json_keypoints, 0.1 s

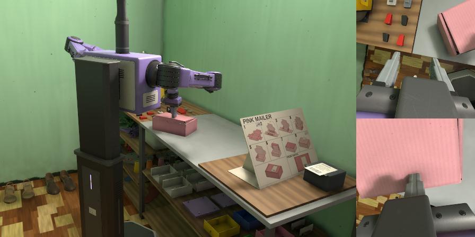R 493 -5 111, 18 1 -98, 4 -100 0, 0. L 475 238 223, 53 1 -85, -44 -85 -28, 59. Base. Camera -1010 -976 649, 81 51 -30, 54 -84 4
{"right": {"points": [471.9, -6.1, 229.1, 492.7, 4.9, 111.0, 493.5, -15.1, 111.0]}, "left": {"points": [411.7, 237.1, 325.2, 457.7, 204.0, 212.3, 492.8, 271.7, 234.6]}, "base": [0.0, 0.0, 0.000]}

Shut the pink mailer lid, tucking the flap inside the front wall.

{"right": {"points": [472.0, -6.8, 227.0, 493.0, 4.6, 108.9, 493.8, -15.4, 108.9]}, "left": {"points": [413.0, 238.5, 327.6, 458.4, 207.6, 213.8, 494.2, 274.4, 237.7]}}
